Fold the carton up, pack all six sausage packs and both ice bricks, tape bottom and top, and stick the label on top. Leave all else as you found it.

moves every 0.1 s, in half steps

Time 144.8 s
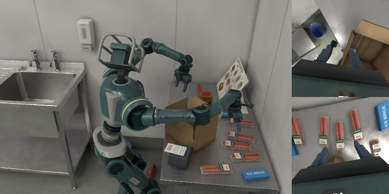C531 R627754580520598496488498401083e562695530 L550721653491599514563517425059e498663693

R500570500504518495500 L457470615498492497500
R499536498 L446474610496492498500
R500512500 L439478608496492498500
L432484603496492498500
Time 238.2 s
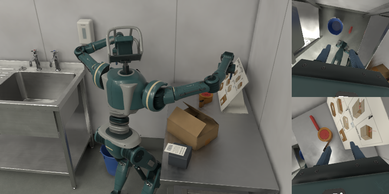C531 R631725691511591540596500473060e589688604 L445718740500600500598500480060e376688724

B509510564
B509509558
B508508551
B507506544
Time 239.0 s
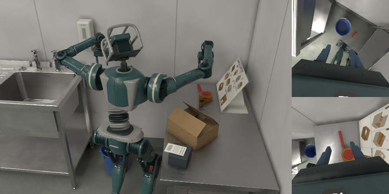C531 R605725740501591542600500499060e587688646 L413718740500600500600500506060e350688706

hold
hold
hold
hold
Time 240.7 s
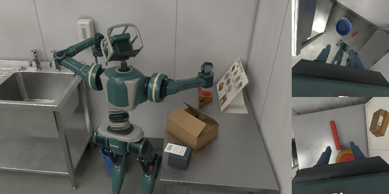C531 R608766738501591542600500497060e590705643 L412718740500600500600500507060e349688706

R494512506
R489526512502498499500
R483544518502496499500
R480556520500494500500
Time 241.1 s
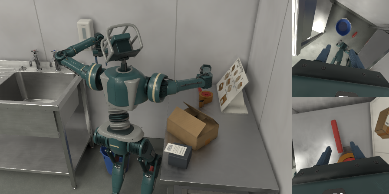C531 R605773741500591542600500500060e589707645 L412718740500600500600500507060e349688706

R484564516
R493564507e490524521
R499554503e492518513
R501538502
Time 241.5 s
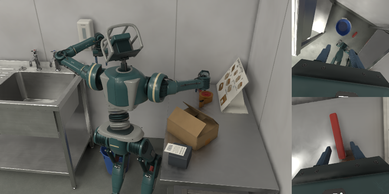C531 R604785743500591542600500501060e587712649 L412718740500600500600500507060e349688706

R500526500
R500516500
R500508500
hold
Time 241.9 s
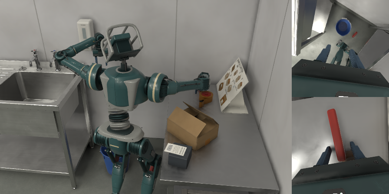C531 R604788742500591542600500501060e586714650 L412718740500600500600500507060e349688706

hold
R500500500500500500460
R500500500500500500460
R500500500500500500460
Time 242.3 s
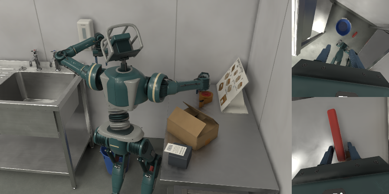C531 R604788742500591542600500501041e586714650 L412718740500600500600500507060e349688706

R500500500500500500460
R500500500500500500464
hold
hold
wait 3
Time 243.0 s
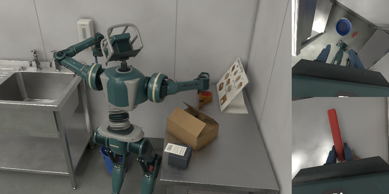C531 R604788742500591542600500501022e586714650 L412718740500600500600500507060e349688706

R500476500
R500446500
R502410499
R501388497
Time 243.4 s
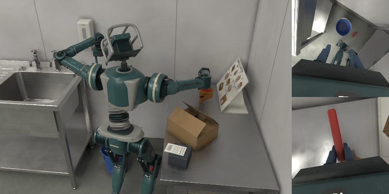C531 R604775742500590543600500500022e588710648 L412718740500600500600500507060e350688706

R499378498500500500500
R499378498
R499380498
R499380498
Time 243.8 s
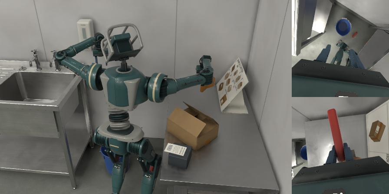C531 R604750742500590543600500500022e590700645 L412718740500600500600500507060e350688706

R499380498
R497384499e491448511
R496406498
R499432498
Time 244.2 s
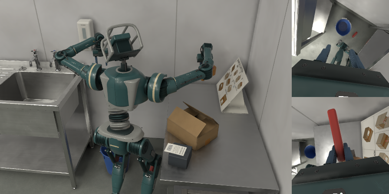C531 R604728742500590543600500500022e588690646 L412718740500600500600500507060e350688706

R500464500
hold
hold
R499498498497500499500
B499500496
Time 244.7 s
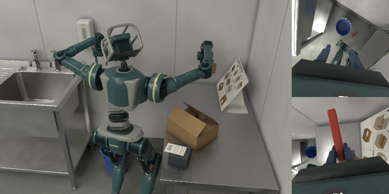C531 R604725742500590543600500500022e588689646 L412718740500600500600500507060e350688706

R499498498 B498500488
B497501480
R502498496497500499500 B496502472
B494502464
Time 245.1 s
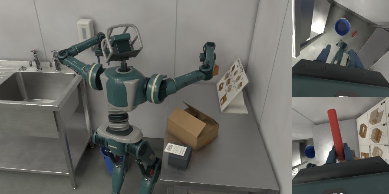C531 R609725733502590543600500495022e588689639 L417718741500600500600500502060e353688710

B493502456
B492503449
B491503443
B490504437
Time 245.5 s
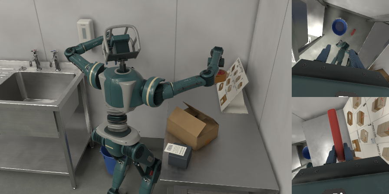C531 R621725708508590542598500480022e585689617 L432718744500600500599500487060e364688723

B489504432
B489504427
B488504424
B488505420
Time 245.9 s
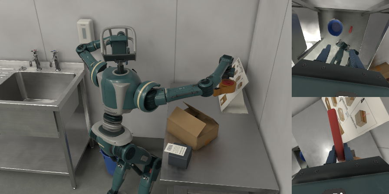C531 R630725668517590539592500460022e577689587 L454718743500600500594500466060e383688737

B487505418
B487505417
B487505416
B487505416
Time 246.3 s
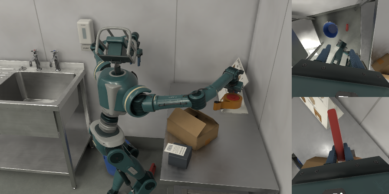C531 R630725620526590534579500439022e559689555 L478718737500600500583500444060e408688749

B487505417
B487505420
B488505422
B489505426
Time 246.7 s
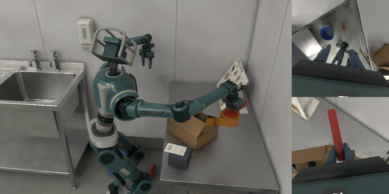C531 R621725581533590528564500423022e534689530 L497718727500600500569500428060e434688754

R498498501 B489504430
B490503435
B491503441
B492503447
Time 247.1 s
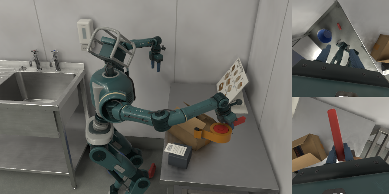C531 R603725542538590520545500411022e510689514 L514718713500600500551500414060e456688753

B493503454
B494502461
B495502469
B496501478
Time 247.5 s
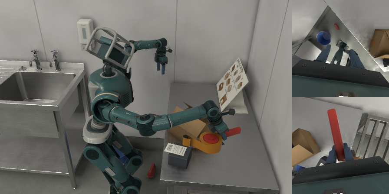C531 R590725523540590515534500406022e494689506 L522718703500600500540500409060e469688750

B498501486
hold
hold
hold
